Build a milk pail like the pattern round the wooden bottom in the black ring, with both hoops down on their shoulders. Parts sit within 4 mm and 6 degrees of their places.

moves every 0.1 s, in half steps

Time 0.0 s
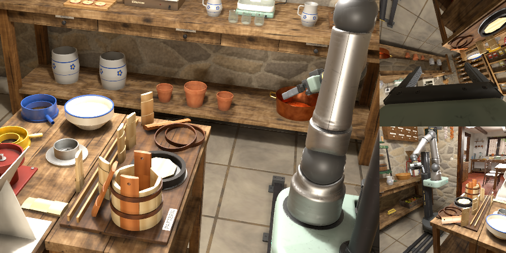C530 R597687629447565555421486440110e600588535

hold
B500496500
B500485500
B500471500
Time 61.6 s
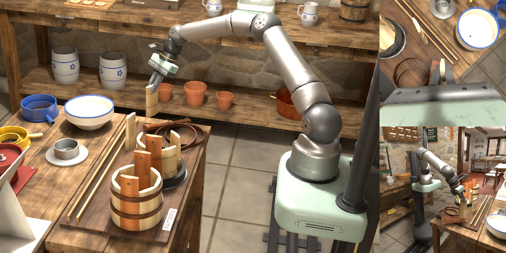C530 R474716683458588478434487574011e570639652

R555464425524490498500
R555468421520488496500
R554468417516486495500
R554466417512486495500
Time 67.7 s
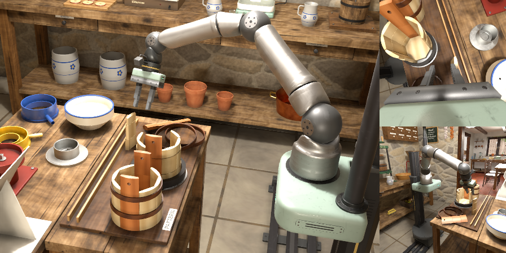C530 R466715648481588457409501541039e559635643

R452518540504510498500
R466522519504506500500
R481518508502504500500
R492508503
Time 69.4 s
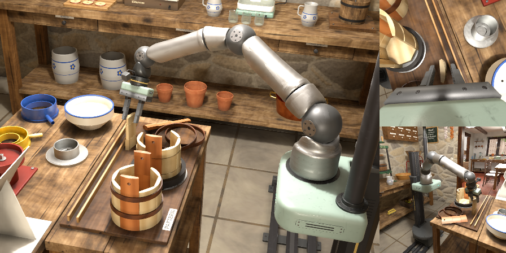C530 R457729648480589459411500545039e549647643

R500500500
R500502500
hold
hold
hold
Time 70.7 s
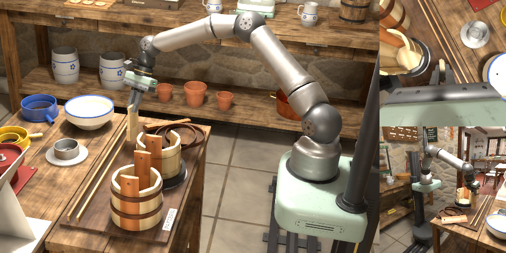C530 R460716643474589463418500558011e556632639

R542476440500532500500
R542484438500532500500
R539496441498530500500
R537504451498526500500
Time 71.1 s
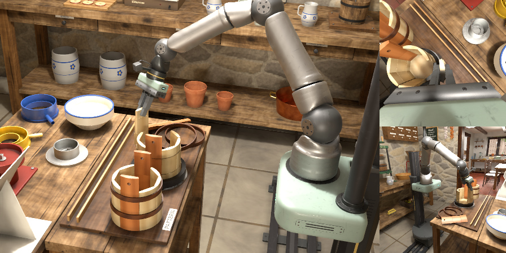C530 R469713629465589470435500576011e566616631

R527516464500520498500
R518524474500514498500
R512526479500508500500
R510522483
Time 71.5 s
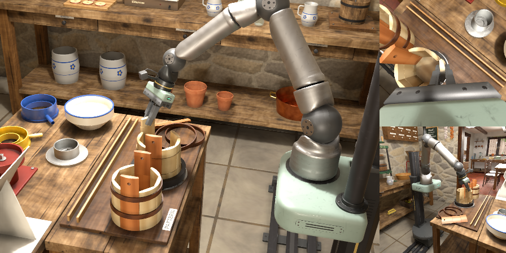C530 R474717623462589475444500583011e568612626

R507514491
hold
R500500500
hold
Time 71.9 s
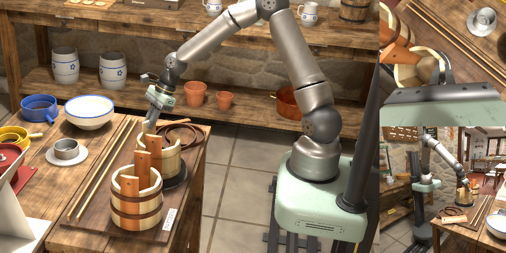C530 R474719622462589475444500583011e568612627

hold
R500504500
R500510498498502502500
R500514498
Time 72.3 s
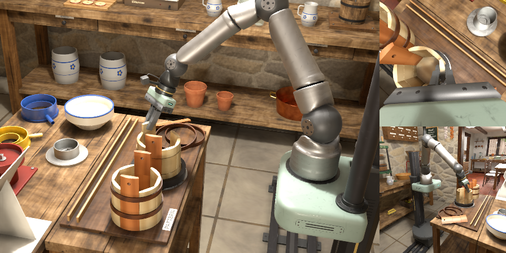C530 R474721621461589474445500583011e568613627

R500516502500500500500
R500522500
R500526500
R500524498
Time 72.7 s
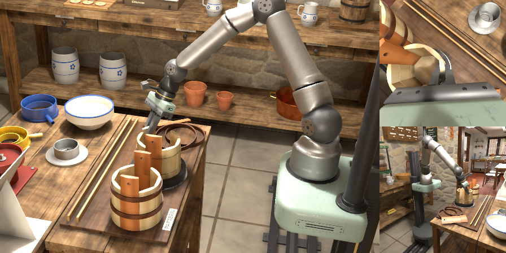C530 R474726621462589474445500583011e566615629

R500520498
hold
hold
hold
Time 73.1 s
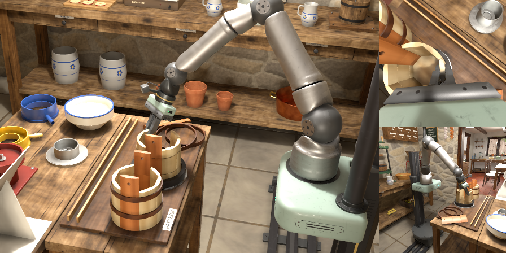C530 R475728621462589474445500583011e565616630

R500502500500500500521
hold
hold
hold
R502496502
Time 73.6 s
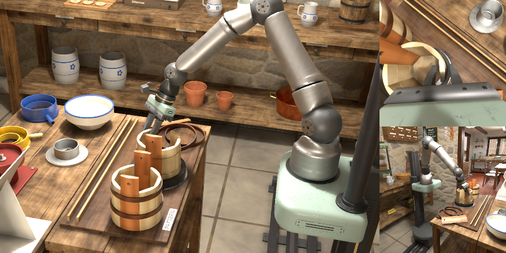C530 R475728621462589474445500583032e565616630

R508484505
R513470509
R517462512
R519462516500502500500
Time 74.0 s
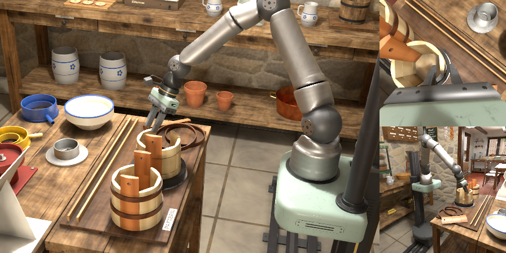C530 R478721623461589475445500583032e569613629

R518472524502506500500
R519484538506508501504
R525500558508512501500
R531514575508516503507
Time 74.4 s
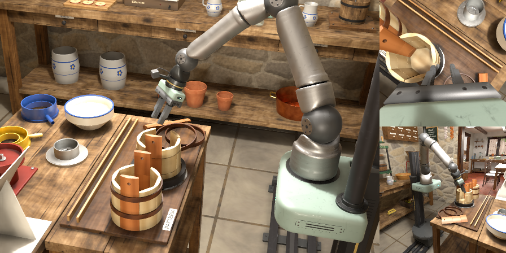C530 R483719634459589482452496587043e574609627

R532524585506516503500
R534528591504516502507
R536530594500514504500
R536532590495510506507
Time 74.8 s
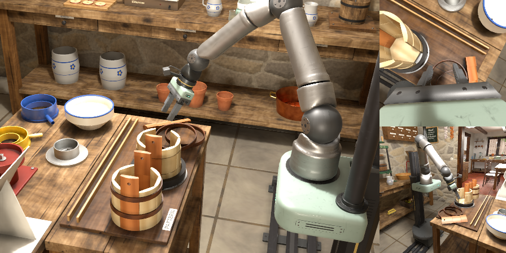C530 R490725654455588487462494592057e580613635

R534534587491508505500
R534534587488508505507
R534534585483506507500
R535534583479502506500
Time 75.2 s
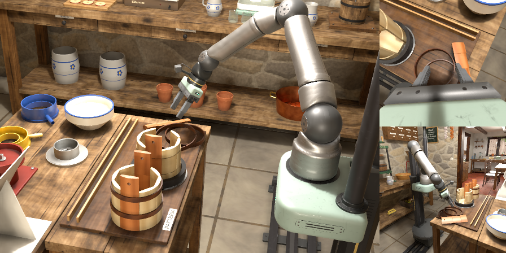C530 R498733673451585480466503594064e589625649

R535536583475500506500
R533536581471498505500
R531536577469496505500
R528536571467496505503
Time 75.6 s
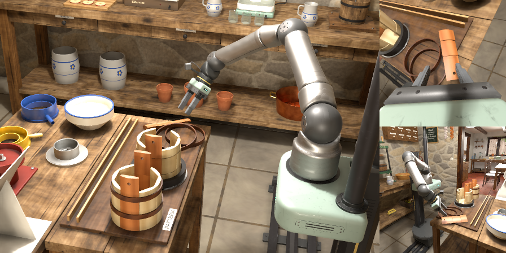C530 R505741691448576461464522590064e594646663

R521534556469496505500
R514530541474496504500
R506524525482496502500
R499520510488496501500
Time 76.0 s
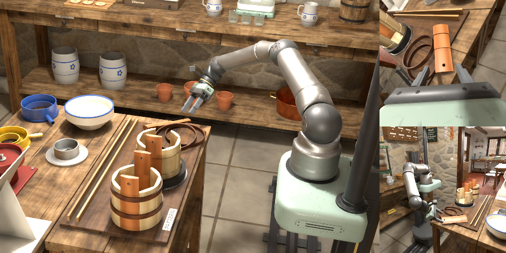C530 R508747699448566446460537584067e591667668

R500510504494498499500
R500504502498500500500
hold
hold
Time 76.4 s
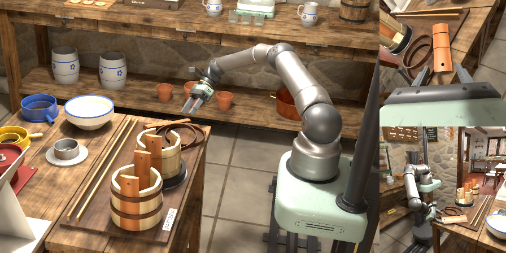C530 R508748699448565444460539583067e589670669

R493508491
R485518485
R480524480
R480526478
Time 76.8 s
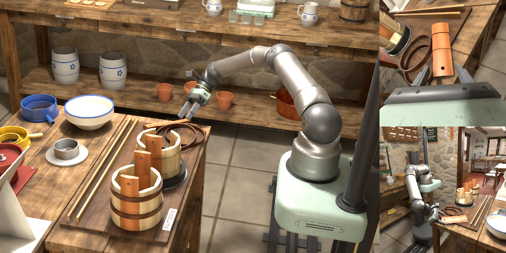C530 R504752696448565444459539583067e588671668

R482524480
R485518485
R491510491
hold
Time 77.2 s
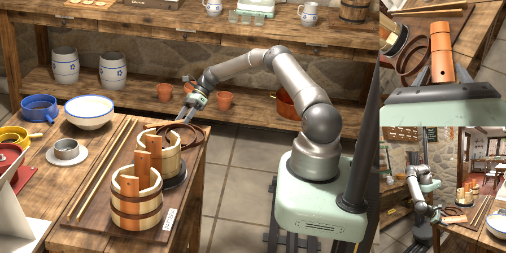C530 R502755693448565445460539583067e586673668

hold
R498502498500500500460
R498502498500500500460
R498502498500498500460
R500502500500498500490
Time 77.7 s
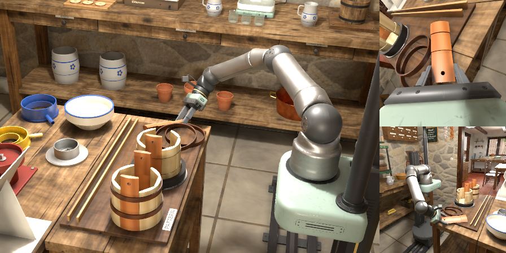C530 R502755693449565444459538583053e586673668

R500502500500500500490
R500502500500500500490
hold
hold
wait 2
